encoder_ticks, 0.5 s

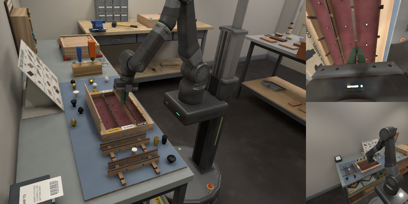R joints -8 29 110 -2 33 101, 466 -13 71, 14 0 -99, -99 2 -14, 5. Torso joints 476. Base. Camera 781 896 660, -40 -75 -52, -90 44 6
1957,2383,3294,2023,2425,3196,5,476,0,0,2048

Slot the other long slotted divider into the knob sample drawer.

1964,2417,3244,2049,2506,3169,0,476,0,0,2048
